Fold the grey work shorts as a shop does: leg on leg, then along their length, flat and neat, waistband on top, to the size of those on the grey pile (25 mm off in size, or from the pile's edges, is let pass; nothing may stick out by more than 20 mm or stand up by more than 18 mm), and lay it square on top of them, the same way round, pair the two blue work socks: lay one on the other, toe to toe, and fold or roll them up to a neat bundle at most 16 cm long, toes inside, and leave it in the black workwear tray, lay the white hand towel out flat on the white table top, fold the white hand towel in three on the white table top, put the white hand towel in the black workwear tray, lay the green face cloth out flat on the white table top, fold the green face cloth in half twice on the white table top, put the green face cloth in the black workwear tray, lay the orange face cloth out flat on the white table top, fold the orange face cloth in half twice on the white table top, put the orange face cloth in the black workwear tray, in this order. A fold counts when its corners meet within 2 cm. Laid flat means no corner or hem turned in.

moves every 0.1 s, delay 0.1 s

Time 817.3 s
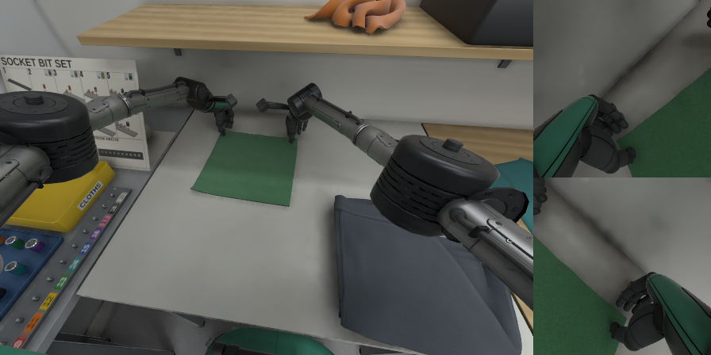C549 R516615398501600502504498600025t515529624i521567625m504569625r487570622l472572609e543551294 L460615410501600502470502405030t515476625i521431625m504431625r488430622l472428609e426544309 E508542

R500500500
hold
hold
Rt500499500
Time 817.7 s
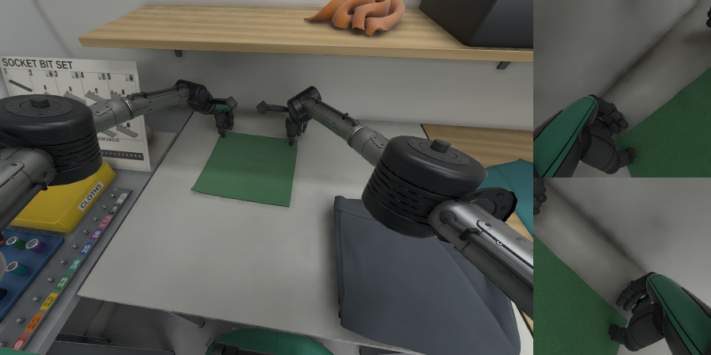C549 R516616398501600502504498600029t515525624i521569625m504570626r487570622l472572609e540551294 L460616410501600502470502405030t515476625i521431625m504431625r488430622l472428609e427545310 E508542

L500501500
R500501500 L500502500
R500503500t500499500 L500503500
R500504500 L500503499
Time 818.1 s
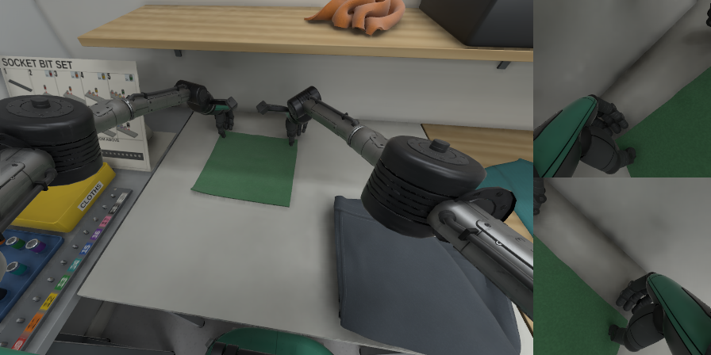C549 R516617398501600502504498600030t515524624i521569625m504570626r487570622l472572609e539551293 L460617410501600502470502405030t515476625i521431625m504431625r488430622l472428609e427545309 E508542

R500504500 L500504500
hold
L500504500
R500504501
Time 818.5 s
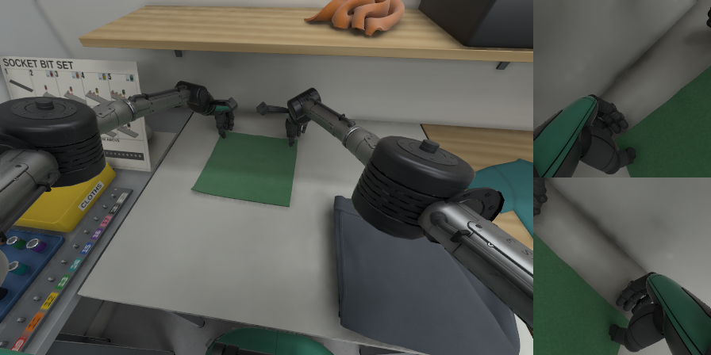C549 R516617399501600502504498600029t515525624i521569625m504570626r487570622l472572609e537551293 L460617411501600502470502405030t515476624i521431625m504431625r488430622l472428609e427546310 E508542

hold
hold
Rt500501500i500498500m500497499r500497500l500497500 Lt500497500i500503500m500503500r500503500l500503500
Rt500503500i500499500m500498499r500494500l500494500 Lt501496499i500502500m500501500r500506500l500506500
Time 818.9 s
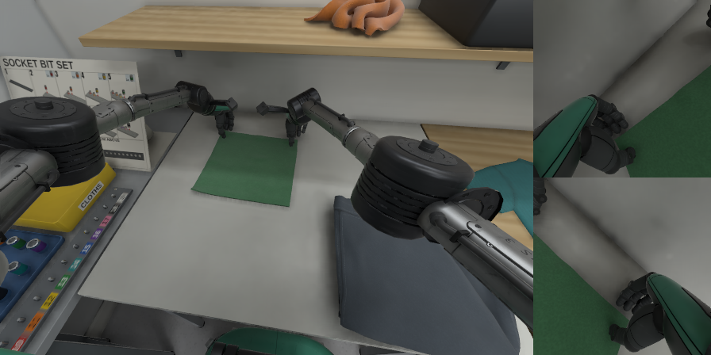C549 R516617399501600502504498600029t515525624i521569625m504570626r487570622l472572609e536550293 L460617410501600502470502405029t515475624i521431625m504431625r488430622l472428609e427546310 E508542

Rt501511498i500495499m500496499 Lt501487497i500506499m500503499
Rt500501500i500499500m500499500r500498500l500498500 L500505501t501497500i500501500m500501500
R500504501t501509498i500495499m500497500r500497500l500497500 Lt501494499i500503499m500502499r500503500l500503500
Rt501511497i500493499m500496499r500497500 Lt501492498i500505499m500503499r500503500
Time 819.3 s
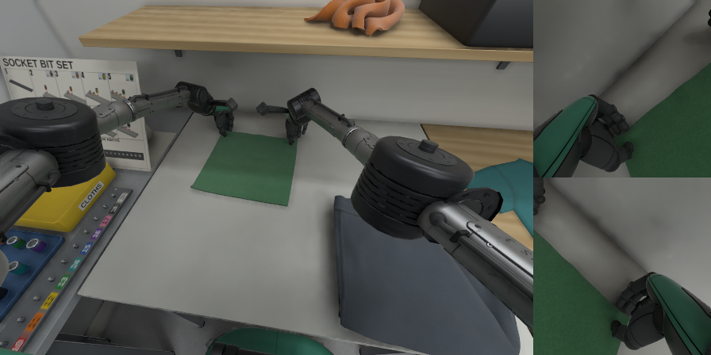C549 R516617398501600502504498600021t515531623i521566625m504566625r487565622l472567609e536551293 L460617411501600502470502405019t515468623i521435625m504433625r488436622l472434609e427546310 E508542

R500504501t502515496i499491498m500495499 Lt501487496i500508498m500505499l500503500
Rt502521492i499488496m500493498r500497500l500497500 Lt502480493i499511497m500506499
R500503500t502515494m500494498r500497500l500497500 L501503500i499509497m500506499r500502500l501502500
Rt501509497i500493498m500496499r500497500l500497500 L501503500t501490497i500507498r500503500l501502500
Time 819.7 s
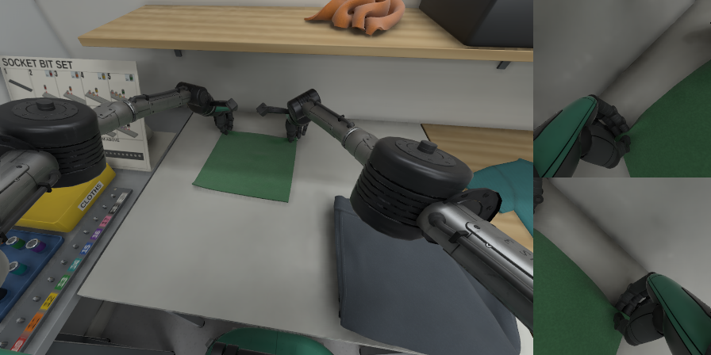C549 R516618398501600502504498600002t516543620i520559623m504561624r487561622l472563609e536551293 L460618410501600502470502405002t516457620i521441623m504439624r488438622l472437609e427546310 E508542

R500503499t500505499i500495499r500497500l500497500 L500503500t501495499i500506499r500503500l500503500
R500504500t500501500i500496499m501498500 L500504500t500499500i500504499m500501500r500503500l500503500
Rt500498501i500497500r500498500l500498500 Lt500502501i500503500l500503500
R500505499t499496502i500498500m500499500 Lt500504502i500502500m500500501r500502500
Rt499497501 Lt500502501m500501500
Rt500503500i500495499m500497500r500499500 L500505499t500498500i500504499m500502500
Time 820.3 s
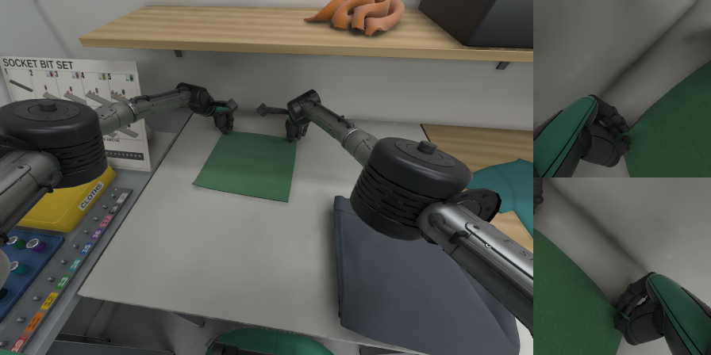C549 R516618399501600503504497600003t516542621i521559624m504560624r487557622l472559609e536551293 L460618411501600502470503405003t516458621i521441625m504440624r488443622l473441609e428546310 E508542

Rt501509497i500492498m500495499l501499500 Lt501493498i500507498m500504499r500501500l500501500
Rt502520491i499485495m501492497 Lt502484493i499512496m500506498
R500505500t503525487i499482493m501490496r500499500l500498500 Lt503477488i499517493m500508496r500501500l500501500
Rt503526486i499481492r500498500 Lt503474486i499518492m500509496r500501500l500501500
Rt503527486m500490496 Lt504474486i499519492
Rt503527485i499480492r500498500l500499500 Lm501509496r500501500l500501500
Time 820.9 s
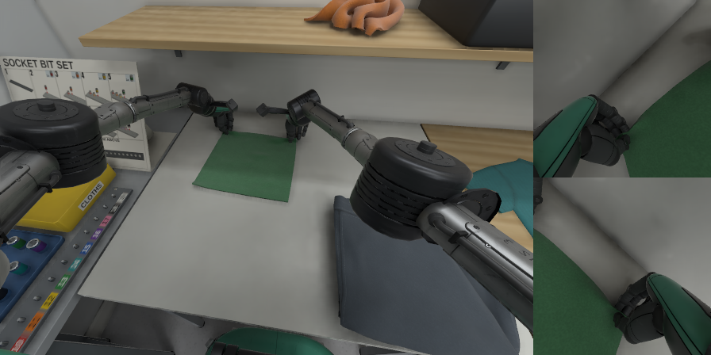C549 R516618399501600503504497600000t516543621i521559625m505558625r487555622l472557609e536551293 L460618411501600503470503405000t516456621i521441624m503442624r488445622l472443609e427546310 E508542

Rm500489495l500498500 Lt504474485i500520492m501510496r500502500l500501500
R501505500t504527485r500499500 Ll500502500
Ri501479491r500499500 Lt504474485
Lt502473485m501509496r500501500
Rm501489495 Lr500501500l500501500
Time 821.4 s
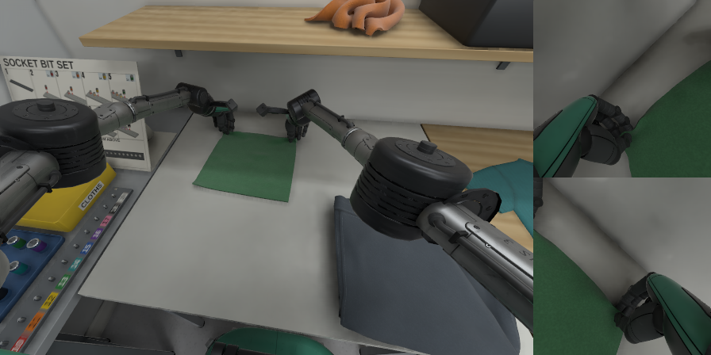C549 R516617399501600503504497600000t515543621i518559625m504558625r487553622l472555609e536551293 L460618411501600503470503405000t520455621i527444624m504445623r488447622l472445609e428546310 E508542

hold
Lm500507497r500501500l500501500
R501503501 L501504499
R500498501501500500500e526503504 L501501498501500500500i492519492
R500497497502500500500t505528484e548504505 L500498496502500500500t500472484
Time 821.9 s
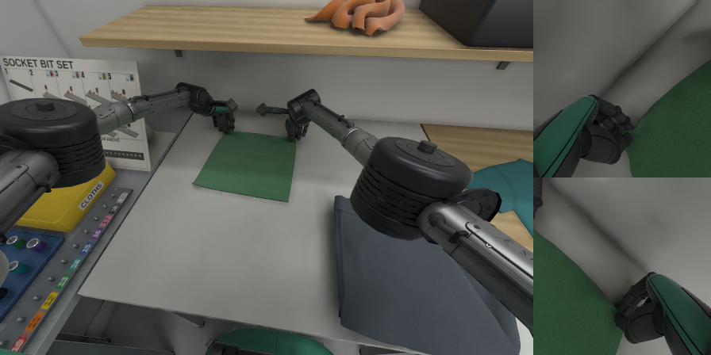C549 R516617399501600503504497600000t515543621i517559625m504558625r487553622l472555609e536551293 L460617410501600503470503405000t520455621i528443625m504447623r488448622l472446609e427546310 E508542

R501496492503500500500i502478491r500499500l500499500e544501503 L500495495503500499500r500501500
R499493490503500501500e534499501 L499492493504500499500i494521491m501507497l500501500
R497487490505500501500 L498487491505500499500i495522491
R497487488505500500500 L497486489505500498500
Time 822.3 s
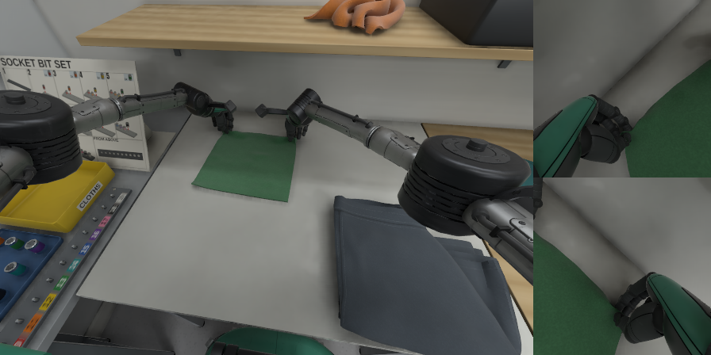C549 R516615396500600507504493600000t517543621i521559625m504558625r487552622l472554609e554551294 L459615408502600507470508405000t519454621i526442625m504447623r488449622l472446609e420542308 E508542

R497485486504500500500m500488495 L497484486504500498500t501471484m501507497r500501500l500501500
R497484484503500500500 L497484484503500499500t503472484i498523490
R497484482503500500500t503529484 L497484483503500499500i499524489
R496484482504500500500r500499500l500499500 L497484483503500498500m500508497r500501500l500501500
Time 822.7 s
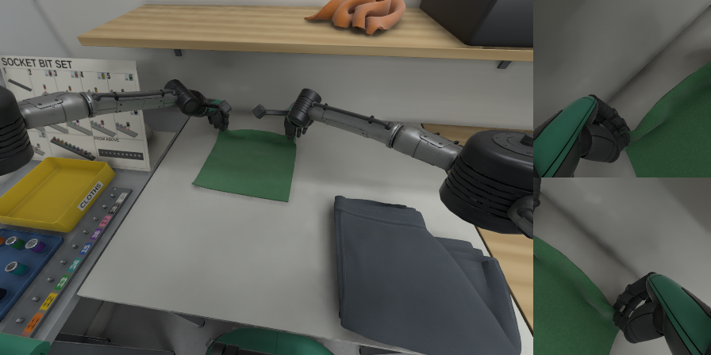C549 R514608391501599515504485599000t517543621i523559625m503557625r487552622l472554609e566549293 L459609403504599514471515406000t517453621i520441626m504448623r488450622l472448609e409536304 E508542

R496484483504500500500i497477490 L497484483504500498500i499525489
R496485483503499500500m502490495 L497485483503500499500t502472483e480491486
R496488481503499500500e514493497 L496488482503500499500e481493486
R496489480503500500500t503529484 L496490480503500499500t502471483r500501500
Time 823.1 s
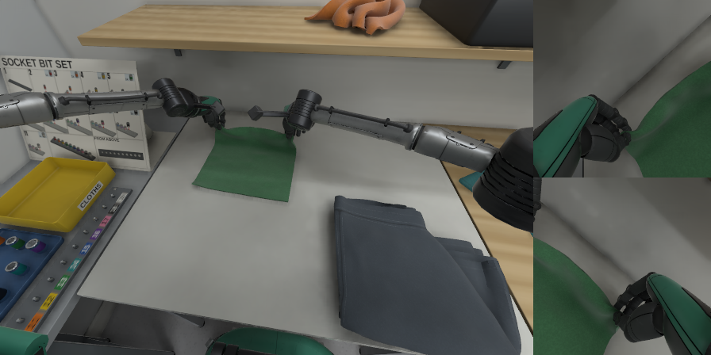C549 R513601384501598521504479598000t517544621i521560626m503555625r487551622l472553609e574547292 L457602396506598520471521407000t518453621i522442626m503448624r488450622l472449609e400532299 E508542

R496489479503500500500 L496489480503500499500
R495490479503500499500 L496489480503500499500
R496490480503500499500m501489495 L496489480504500499500m502508496
R495494479503500500500i499475490r500499500 L495494480504501498500l500501500
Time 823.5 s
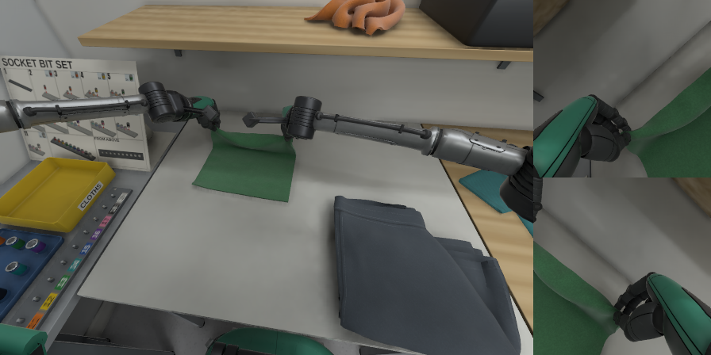C549 R511597375501597526504474596000t517545622i521560626m504556625r487551622l472553609e580546290 L455597388507597525472526408000t518453622i522441626m503448624r488451622l472449609e391532292 E508542

R495501479504501500500l501499500 L495502480503501498500
R495507479504502500500e504504498 L496507480504501498500
R496509479504502500500t503530483i500475489e503504498 L496509479504501499500
R496508479504501499500l500499500 L495509479504501499500
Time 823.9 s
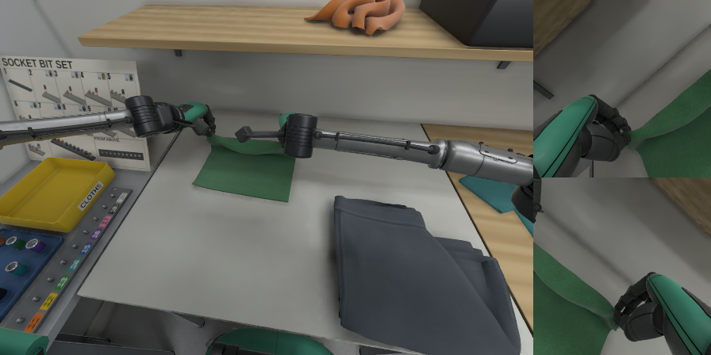C549 R509596366501595532505468595000t517544622i519560626m503555625r487550622l473552609e583546288 L453597379510595531471533410000t518453622i522441626m504448624r488451622l472449609e384534284 E508542

R495508478504501499500i500474489 L496508480504501498500
R496510479504501500500t502530483m501489495r500499500 L496510481504501498500
R497512483504501500500 L497511483503500499500
R497513486503501500500 L497512486503500499500
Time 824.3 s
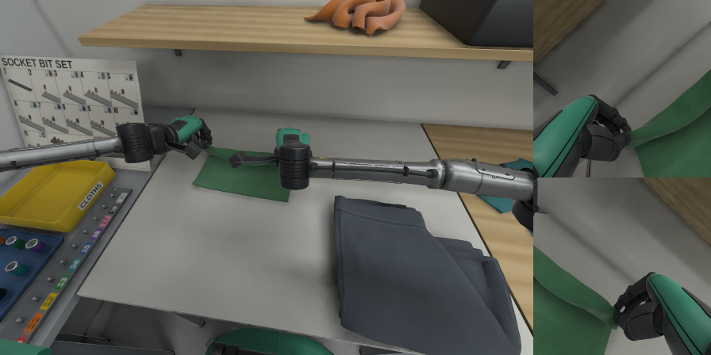C549 R507600357503592538507462592000t518545622i521560627m503554625r487550622l473551609e584550287 L451601371512592537471539412000t518453622i522441626m504448624r488451622l472450609e380538276 E508542

R497513486502501500500i499473488m502490495r500499500l500499500 L497513487503501499500
R497514485502501499500e498507499 L498514486502501499500
R497513485503501499500e497506500 L498513486502501499500
R497513485503500500500t502530482e497507499 L497513486503501499500
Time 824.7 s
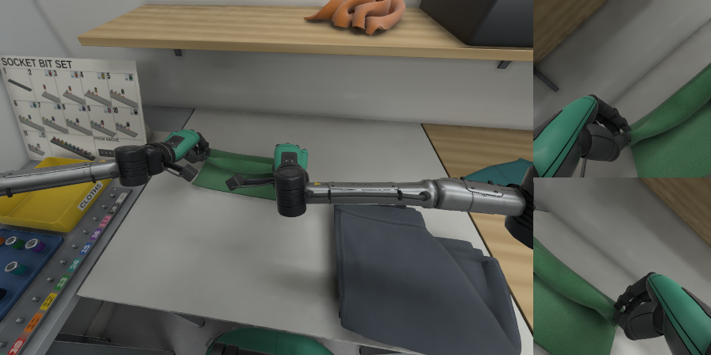C549 R506606351503591542508458590000t518545622i522560627m503552625r487549622l472551609e583554286 L450606364513591540471542414000t518453622i522441626m504448624r488451622l472450609e377540272 E508542

R497513486503500500500 L497513486503501499500
R498509489 L498510489502500499500
R499505494
hold
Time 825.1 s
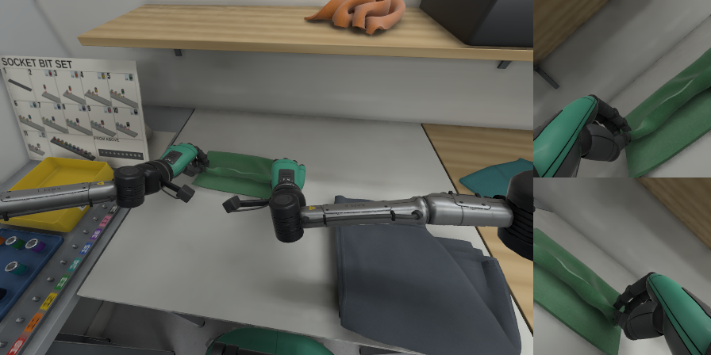C549 R504611345504589546508454588000t519545622i523560627m504551624r487548622l472550609e582557285 L449612359515589544471546416000t518453622i522441626m504448624r488451622l472450609e376542269 E508542

hold
hold
hold
R500501497 L499501497
R500503494501500500500 L498503495
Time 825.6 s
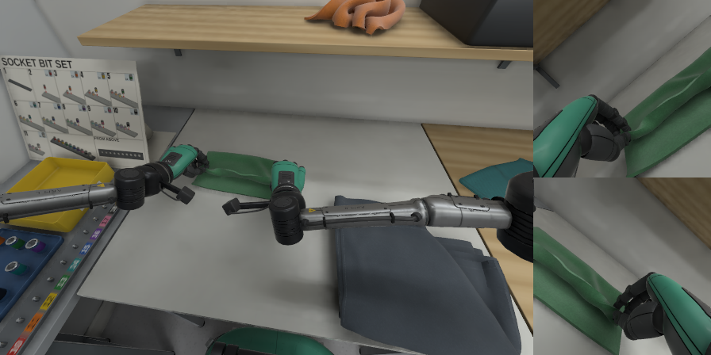C549 R504611345504589546508454588000t519545622i523560627m504551624r487548622l472550609e582558285 L449612359515589544471546416000t518453622i522441626m504448624r488451622l472450609e376542269 E508542

R499505493 L498504494501500500500
R499505493 L498504493
R499505493 L498504493
R499504493500501499500 L499504494
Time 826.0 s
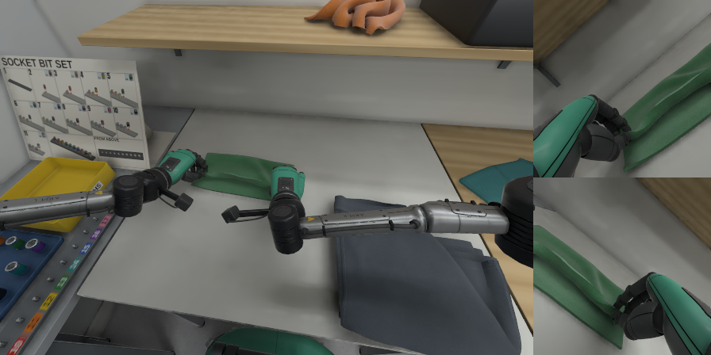C549 R504613342504588547508453588000t519545622i523560627m504551624r487548622l472550609e582559285 L448614356515588544471547417000t518453622i522441626m504448624r488451622l472450609e375542267 E508542

R499503495
R500501498500500500500
hold
hold
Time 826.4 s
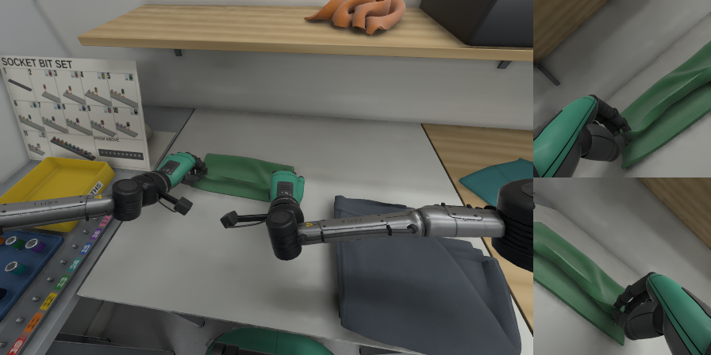C549 R504614340505588547508453588000t519545622i523560627m504551624r487548622l472550609e582560285 L448614355515588544471547417000t518453622i522441626m504448624r488451622l472450609e375543267 E508542

R500499501t501530483 Lt502472483
Rt500522489i497478491m501495497r500502500l500502500 L500499501t501480490i498520492m500505498r500498500l500498500
R500499501t497503498i498491496m501503500r500508500l499507500 Lt498499499i498508497m500497500r500492500l500494500
R500498501t496493502i499496498m500505501l500506500 L500498501t497509502i498502499m500495501l500493500
R500498502t496485502i500502498m500511501r501509499l500511500 L500498501t496517503i497496499m500489501r500488500l500488500
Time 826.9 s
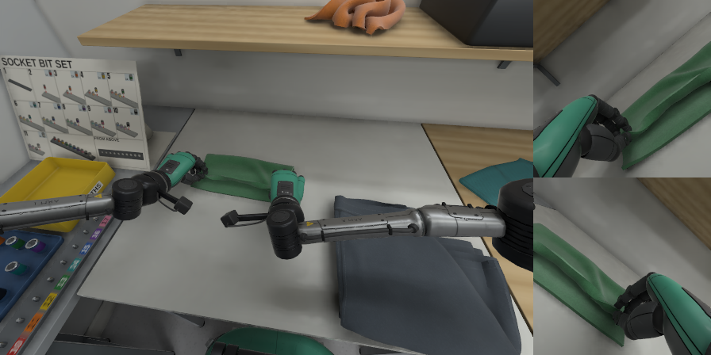C549 R504614341505588547508453588000t518545622i521561627m504552624r487551622l472552609e582560285 L448614355515588544471547417000t519454622i524441627m504447624r488449622l472448609e375543267 E508542

Rt496488503i499498499m500507501r500505500l500506500 L500498501t496513503i499501499m500495501r500496500l500495500
R499499501501500500500t498487501i499505499m500511500r500508500l500509500 L500499502500500499500t498513501i499495499m500492500r500493500l500492500
R499498500t500496500i500502500m500503500r500505500l500504500 L500499500t500503500i500498500m500498500r500498500l501497500
R499498494t500494499i500508500m500506500r500509500l500508500 L499498494t501505500i500493500m500494500r500492500l501492500
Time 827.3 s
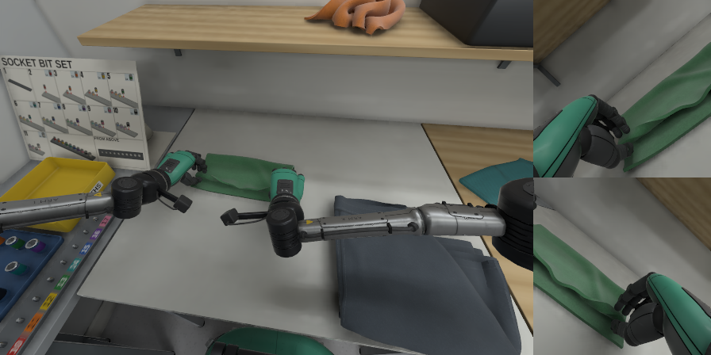C549 R504614341505588547508453588015t514531625i521560625m504562625r488560621l472562609e581560285 L448614356516588544471547417015t514469625i521440625m504438625r488440622l472438609e375542267 E508542

R499497488t501499500i500503501m500501501r500503500l500503500e502498500 L497497488t501500500i501497500m500499500r500497500l500497500
R499497484t500495500i500507500m500506500r500507500l500507500e502498500 L495496485t500506500i500493500m500494500r500493500l500493500
R499495485499499500500t500498500i500502500m500502500r500502500l500503500 L495495485t500501500i500498500m500499500r500498500l500498500
R500489489495499500500t500496500i500504500m500504500r500504500l500504500 L497490489496500502500t500505500i500496500m500496500r500495500l500495500
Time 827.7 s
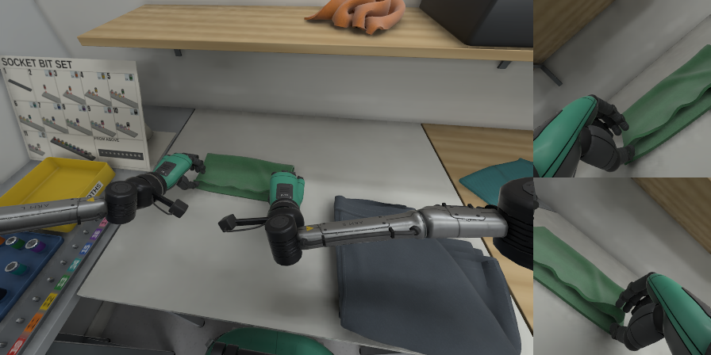C549 R503613337504588547508452588025t515527624i521567625m504567626r488567621l472569609e582560285 L447613352516588544471547417024t515473625i521434625m504434625r488433622l472431609e374541263 E508542

R502482494491498501500 L498483493492500503500t500501500i500499500r500499500l500499500
R502479495489498501500 L499479494490500504500t500503500i500497500m500497500r500497500l500497500
R502479495489498501500i500501500m500501500r500501500l500501500 L499478494489500504500
R502478495490498500500t500499500e508484501 L499478494489500503500
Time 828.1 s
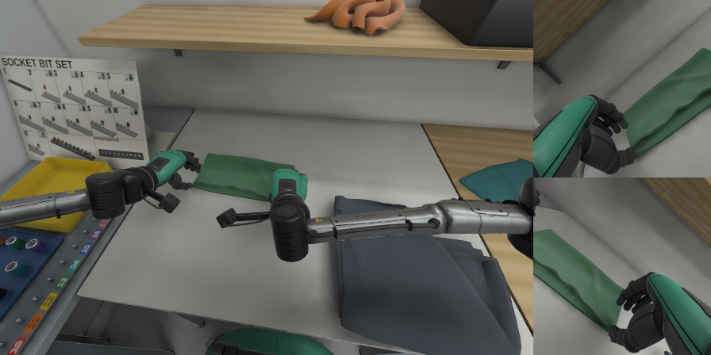C549 R504606333502593537506463593032t515523624i521570625m504571626r488571621l472573609e585556284 L445607348512593536470538413031t515476625i521430625m504430625r488430622l472428609e372538258 E508542

R502480496490498500500e507483502 L499480494490501503500
R501487497493498500500e505491501 L500488496494501502500
Re502498500
R500499500500500500500
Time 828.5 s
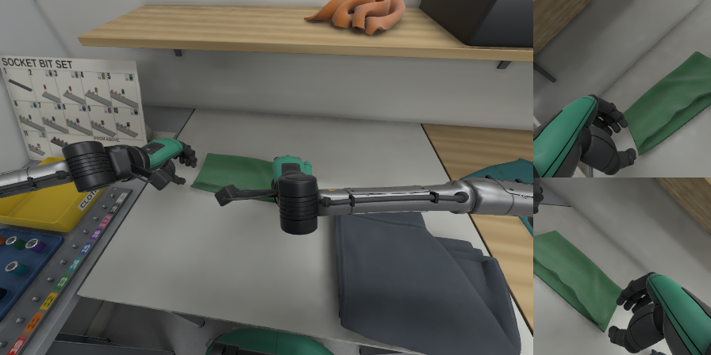C549 R504599331501597525504475597034t515522624i521571625m504571626r487572621l472573609e588551285 L445599345509597524468525409033t515477625i521429625m504429625r488428622l473426609e371536257 E508542

hold
L500500499
hold
hold
hold
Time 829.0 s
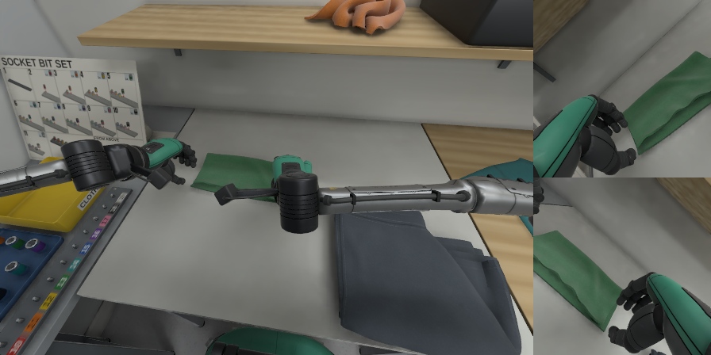C549 R504599331501597525504475597034t515522624i521571625m504571626r487572621l472573609e588551284 L445599345508597523468525409033t515477625i521429625m504429625r488428622l473426609e371536256 E508542

R500500500
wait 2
R494500505500495500500 L495493498499501501500
R487500510499490499500i500501500r500501500 L490487497498501501500
R484499511499488498500 L489484496498501501500
R484499511499488499500 L488484497498502501500
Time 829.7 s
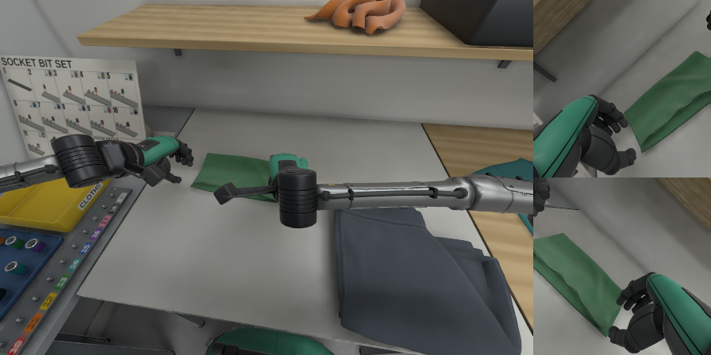C549 R502599333500597524496476597034t515522624i521571625m504571626r487572621l472573609e587550285 L443596344508597522467523408033t515477625i521429625m504429625r488428622l473426609e371535254 E508542

R485499511499488499500l500501500 L488484497497502501500
R485499511500488499500t500499500m500501500 L489484497497501501500
R485500511500488499500e495493504 L489484496498501501500
R485500512499488499500 L489484496498502501500e498500488
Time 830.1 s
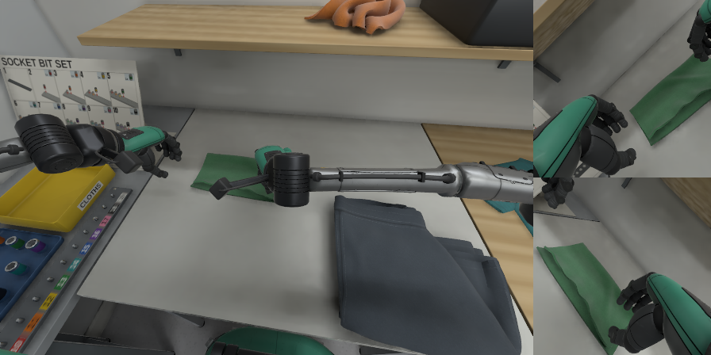C549 R495599338499597522478478595034t515522624i521572625m504571626r487572621l472574609e585549287 L438589342507598518465519408033t515477625i521429625m504429625r488428622l473426609e370533249 E508542

R485499512499488499500 L488484496497502501500e498502490
R485499511499487499500 L488485497
R485498511499488499500 L489484497498501501500
R485500511499488499500 L489486496497502501500
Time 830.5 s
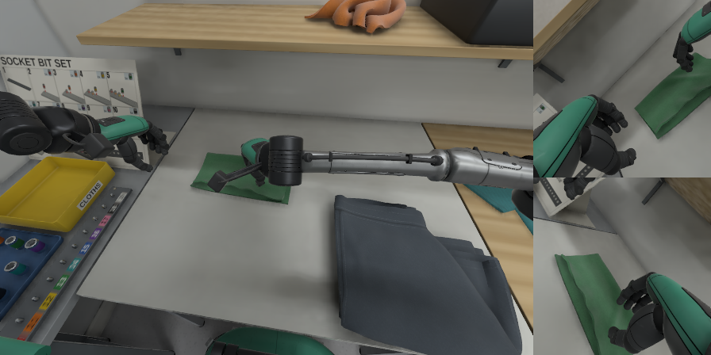C549 R488598343497598520460480589035t514522624i521572625m504572626r487572621l472574609e582546289 L433582340506599515462516409033t515477625i521429625m504429625r488428622l473426609e369533243 E508542

R482502511500488498500 L491488497
R480505510501489497500 L493492498499501500500
R479506509501489497500e480496507 L494494498499501501500
R479505510500489497500e480495507 L494494498499502501500
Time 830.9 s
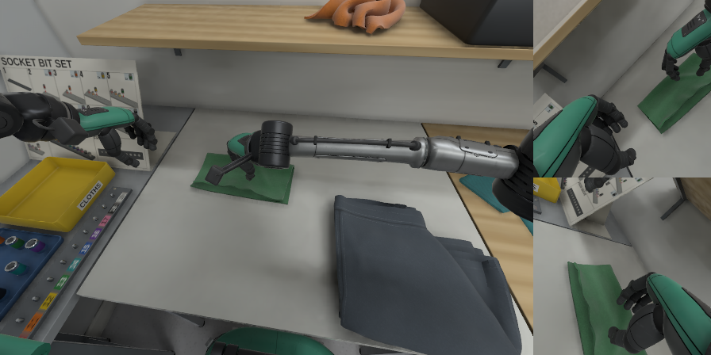C549 R480600347497598519444483581035t514522624i521572625m504572626r487572621l472574609e576545292 L429577339505599512460513409033t515477625i521429625m504429625r488428622l473426609e369533241 E508542

R479505510500489497500e479496506 L494494498
R479506509501489498500e478497506 L494495498499501500500
R479504510501489498500e478498504 L494493498499502500500
R479506510500489497500e476500504 L494494498
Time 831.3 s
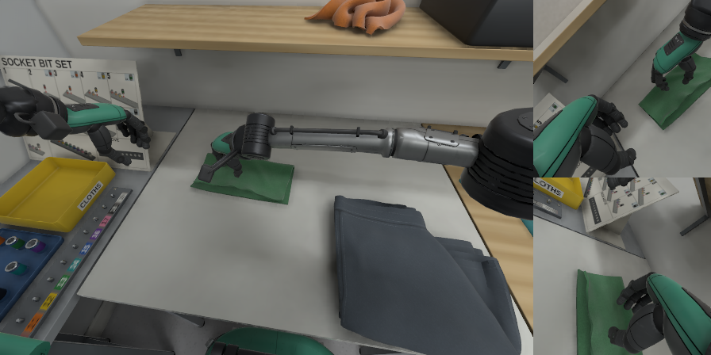C549 R471602352499598519431485570035t514522624i521572625m504572626r487572621l472574609e567543294 L426575338505599511458512410033t515477625i521429625m504429625r488428622l473426609e369533239 E508542

R479506510501489497500 L494494498499501501500
R479506510501489497500 L494495498499501501500
R479504510501489497500 L494494499499502500500
R479504510501489497500e472514497 L494494498
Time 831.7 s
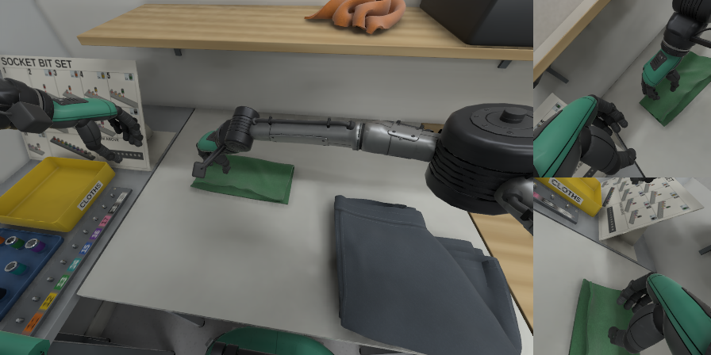C549 R461605356501598519419489558035t514522624i521572625m504572626r487572621l472574609e555543296 L424572337504599510456511411033t515477625i521429625m504429625r488428622l473426609e369533238 E508542

R478505510501489497500e470519495 L494493498499501500500
R479506510501489497500e466516493 L495493498499501501500
R479506510501489497500 L494494498499502501500
R480505510501490497500 L494494498
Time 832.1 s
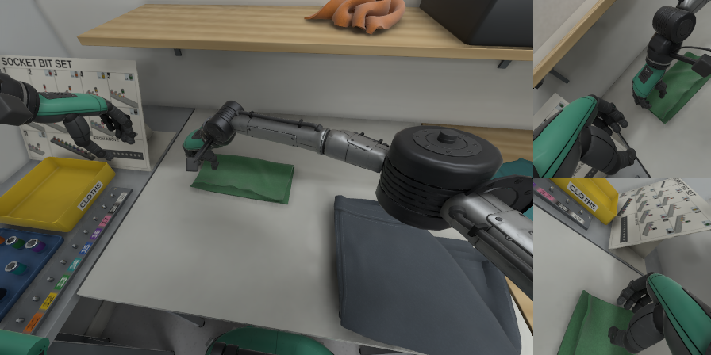C549 R452607361502598520410493543035t515522624i521572625m504572626r487572621l472574609e541549294 L421570336504600508454509412033t515477625i521429625m504429625r488428622l473426609e369533237 E508542

R487503505501494499500
R496501501501498500500 L499499499
hold
hold
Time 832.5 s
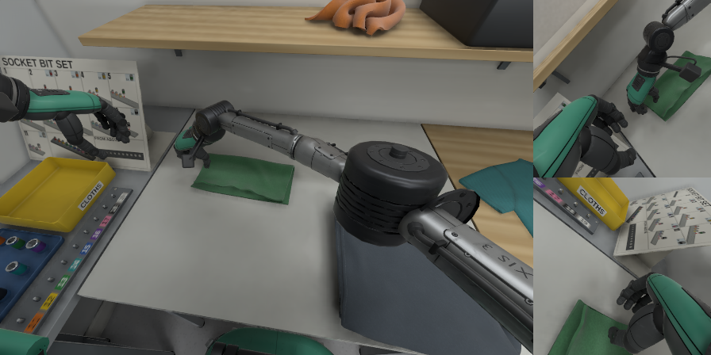C549 R447609363503598520406495534035t515522624i521572625m504572626r487572621l472574609e530551291 L419569336504600508453509412033t515477625i521429625m504429625r488428622l473426609e369533236 E508542

R501499501
hold
hold
L500500500
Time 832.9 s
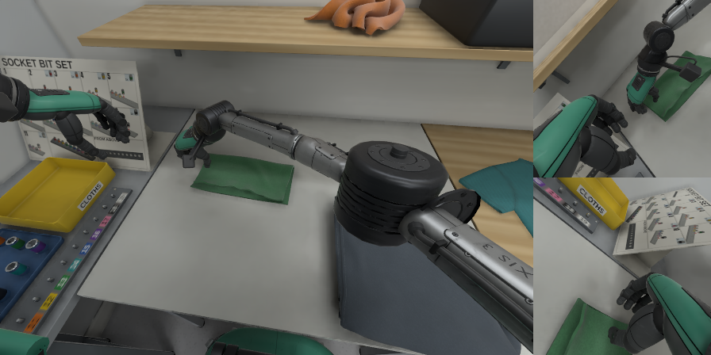C549 R447609363503598521406495534035t515522624i521572625m504572626r487572621l472574609e530551291 L419569336504600508453509412033t515477625i521429625m504429625r488428622l473426609e369533236 E508542

hold
hold
R502504499
R504508499
R506509500500500499500
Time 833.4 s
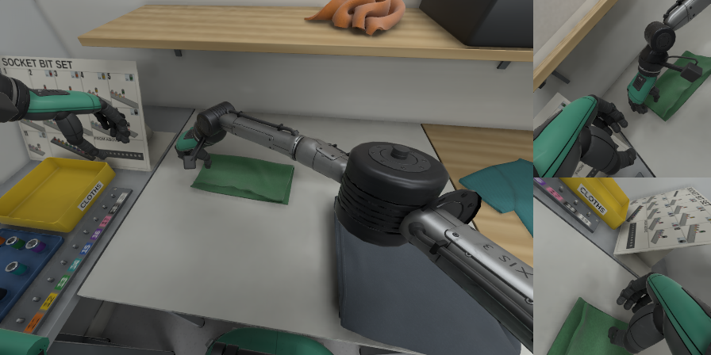C549 R447610363503598521406495534035t515522624i521572625m504572626r487572621l472574609e530551291 L419569336504600508453509412033t515477625i521429625m504429625r488428622l473426609e369533236 E508542

R506509500
R503511499
R501511499
R500506499
